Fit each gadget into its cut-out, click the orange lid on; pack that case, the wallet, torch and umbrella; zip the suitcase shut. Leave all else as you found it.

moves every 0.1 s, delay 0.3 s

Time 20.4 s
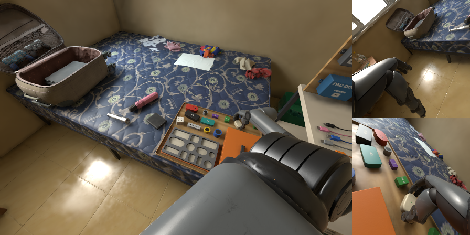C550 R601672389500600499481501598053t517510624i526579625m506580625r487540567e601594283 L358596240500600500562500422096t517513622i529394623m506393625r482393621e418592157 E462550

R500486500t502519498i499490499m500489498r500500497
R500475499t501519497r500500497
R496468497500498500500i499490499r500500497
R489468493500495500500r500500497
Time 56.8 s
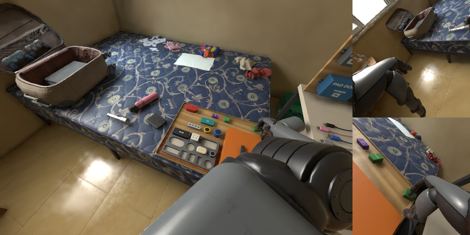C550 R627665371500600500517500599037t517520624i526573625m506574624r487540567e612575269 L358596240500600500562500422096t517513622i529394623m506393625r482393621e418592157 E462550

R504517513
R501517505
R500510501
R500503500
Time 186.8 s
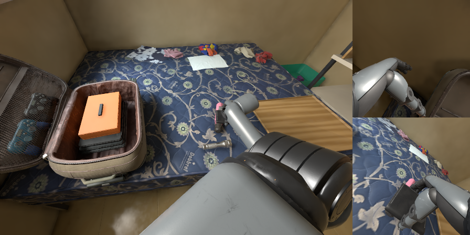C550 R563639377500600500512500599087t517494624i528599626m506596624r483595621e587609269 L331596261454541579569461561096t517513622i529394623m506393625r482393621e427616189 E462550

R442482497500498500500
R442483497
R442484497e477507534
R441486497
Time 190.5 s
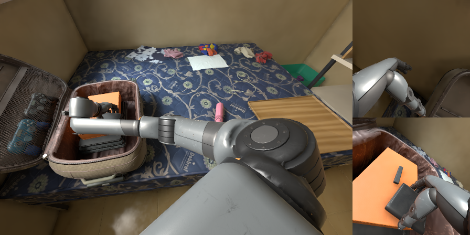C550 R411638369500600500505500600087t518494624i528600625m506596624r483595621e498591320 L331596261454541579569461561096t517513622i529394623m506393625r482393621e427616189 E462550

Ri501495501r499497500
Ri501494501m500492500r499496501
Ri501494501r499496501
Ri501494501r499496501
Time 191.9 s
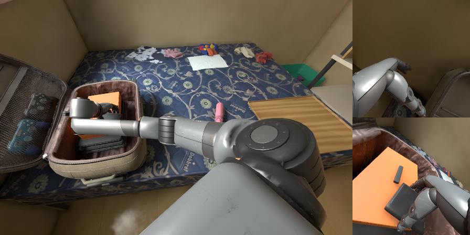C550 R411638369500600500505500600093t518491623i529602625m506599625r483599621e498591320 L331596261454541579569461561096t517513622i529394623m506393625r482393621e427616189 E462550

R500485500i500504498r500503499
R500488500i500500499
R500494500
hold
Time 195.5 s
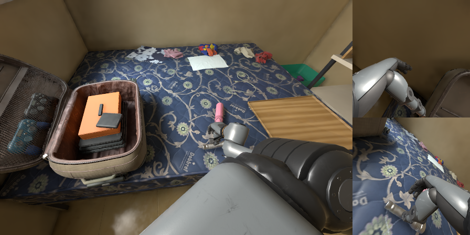C550 R551655350500600500486500599052t517512624i527581625m506581625r484582621e608581260 L331596261454541579569461561096t517513622i529394623m506393625r482393621e427616189 E462550

hold
hold
R510509501
R519518501
R518523501
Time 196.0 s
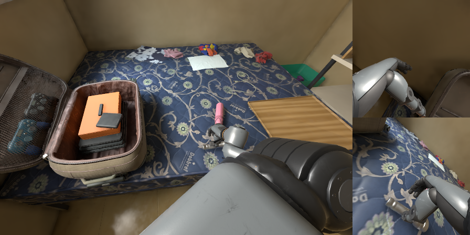C550 R551658350500600500487500599052t517512624i527581625m506581625r484582621e608581259 L331596261454541579569461561096t517513622i529394623m506393625r482393621e427616189 E462550

R510524501
R504523500
R501521499
R500512500
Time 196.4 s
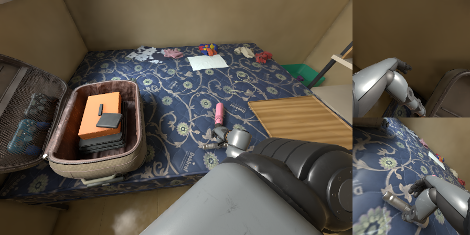C550 R557665351500600500487500599052t517512624i527581625m506581625r484582621e607583258 L331596261454541579569461561096t517513622i529394623m506393625r482393621e427616189 E462550

hold
R500500500
hold
Rt500502500i500497500m500497500r500497500
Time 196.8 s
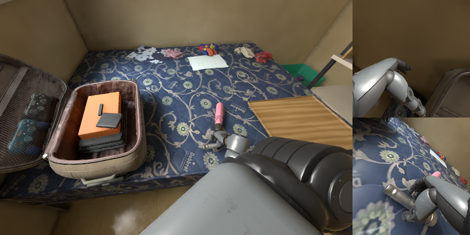C550 R558672351500600500487500599052t517512624i527581625m506581625r484582621e605587258 L331596261454541579569461561096t517513622i529394623m506393625r482393621e427616189 E462550

Rt500505500i500495500m500495500r500495500
Rm500495500
Rt500504500i499495500m500495500r500495500
Rt500504500i499494500m500495500r500495500
Rt500504500m500495500r500495500
Rt500504500i499494500m500495500r500495500
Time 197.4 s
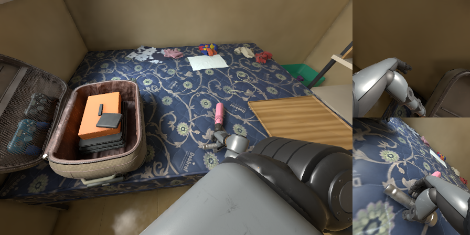C550 R558673351500600500487500599044t517516624i526577625m506577625r485578621e605587258 L331596261454541579569461561096t517513622i529394623m506393625r482393621e427616189 E462550

Rt500505500i499494500m500495500r500495500
Rt500505500i499494500m500495500r500495500
Rt500505500i500499500m500495500r500495500
Rt500501500m500495500r500495500
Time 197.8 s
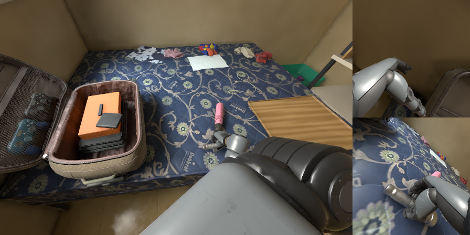C550 R558672351500600500487500599033t517521624i526569625m506570625r485571621e605587258 L331596261454541579569461561096t517513622i529394623m506393625r482393621e427616189 E462550

Rt501510498i499493498m500498499r501493500
Rt502521494i499487496m500495497r500497499
Rt503530489i499483494m500493496r500496499
R500499500i499485495m500493497r500495498
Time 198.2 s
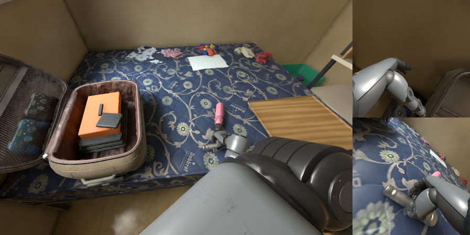C550 R558672351500600500487500599027t517523624i525567625m506567625r486566621e605587258 L331596261454541579569461561096t517513622i529394623m506393625r482393621e427616189 E462550

R500490500i499484495m500492498r500496499
R499478500t502528491i499483495r500495499
R495467502e512480506
R488460505m500492497
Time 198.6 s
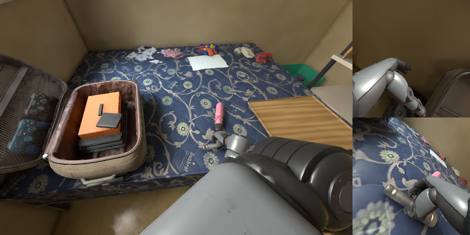C550 R558672350500600500487500599023t517526623i525565624m506566624r486565621e605586257 L331596261454541579569461561096t517513622i529394623m506393625r482393621e427616189 E462550

R476459510
R464462514499499500500
R457464517
R455465518499500499500
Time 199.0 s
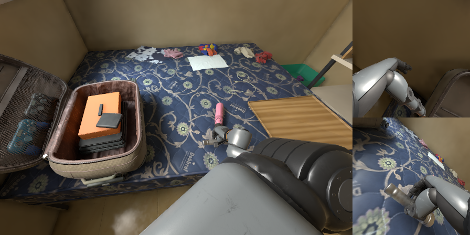C550 R555660352500600501487500599022t517527623i525565625m506565625r486564621e609580260 L331596261454541579569461561096t517513622i529394623m506393625r482393621e427616189 E462550

R455464518499500499500e491512550
R454465517e487510553
R453467517e481511554
R452468516499499500500e475511554
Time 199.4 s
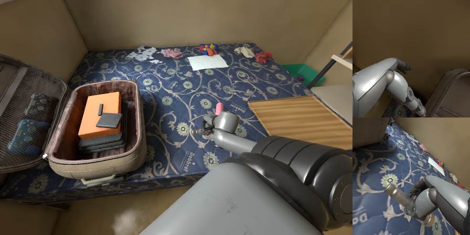C550 R538644358501600499486501599022t517527623i525565625m506565624r486564621e608583274 L331596261454541579569461561096t517513622i529394623m506393625r482393621e427616189 E462550

R451470516e469510553
R449472515e463509552
R448474514
R447476513499499500500
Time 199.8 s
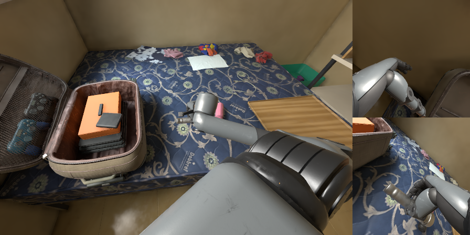C550 R515628366501600498485503599022t517527623i525565625m506565624r486564621e596589304 L331596261454541579569461561096t517513622i529394623m506393625r482393621e427616189 E462550

R445479512
R443483510499499501500
R442488506499499501500t504527491r500495498
R442493503
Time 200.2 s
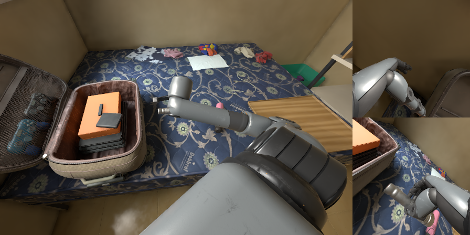C550 R492618372502600496485504599022t517527623i525565625m506565624r486564621e575592323 L331596261454541579569461561096t517513622i529394623m506393625r482393621e427616189 E462550

R441496500499499500500
R441498497
R442499492499499501500
R443499486499499501500t503527490m500493497r500497499e450494503
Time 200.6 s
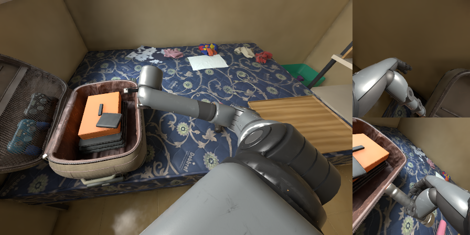C550 R466614374502600494484506599022t517526623i525565625m506565624r486563621e550593333 L331596261454541579569461561096t517513622i529394623m506393625r482393621e427616189 E462550

R446499478499499501500e453493500
R449499472499499501500
R453500465499499500500
R459500459499499500500
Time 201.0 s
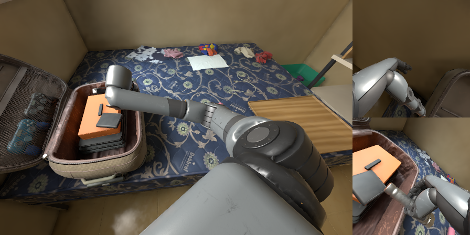C550 R441614370503600492483508598022t517526623i525565625m506565624r486563621e528591335 L331596261454541579569461561096t517513622i529394623m506393625r482393621e427616189 E462550

R465499454499499501500
R471499450499499500500
R477502449498499500500e476501484
R482506454e483498490
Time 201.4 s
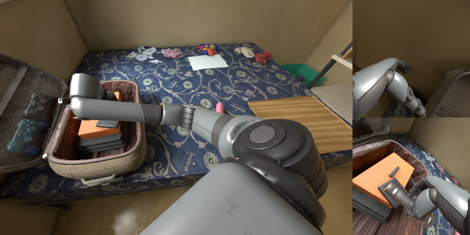C550 R423614356503599490481510598022t517527623i525565625m506565624r486563621e514590331 L331596261454541579569461561096t517513622i529394623m506393625r482393621e427616189 E462550

R489517470499499500500e493498497
R495529486e501503498
R499535496
R500536499
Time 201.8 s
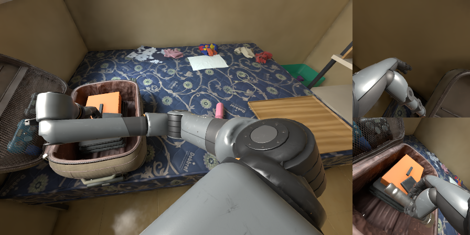C550 R412616333503599489480512597022t518527623i525565625m506565624r486563621e503590325 L331596262454541579569461561096t517513622i529394623m506393625r482393621e427616189 E462550

R501536500
R501536500
R501537500
R501537500e503507495
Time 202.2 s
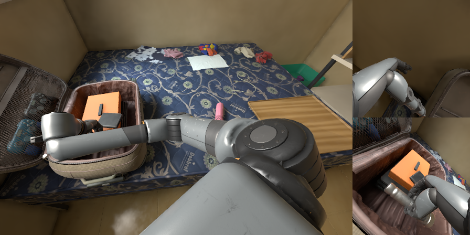C550 R411632331503599488480513597022t517527623i525565625m506565624r486563621e505594322 L331596261454541579569461561096t517513622i529394623m506393625r482393621e427616189 E462550

R501536500e502506495
R501534501e501506494
R500528500
R500520500t502527491i499482494
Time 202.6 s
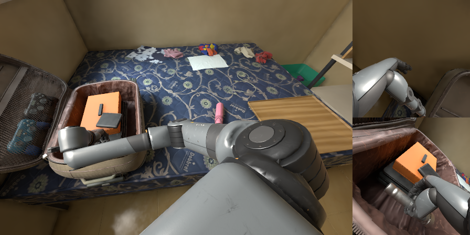C550 R411646331503599488480513597022t517527623i525565625m506565624r486563621e506597320 L331596261454541579569461561096t517513622i529394623m506393625r482393621e427616189 E462550

R500510500
hold
hold
hold
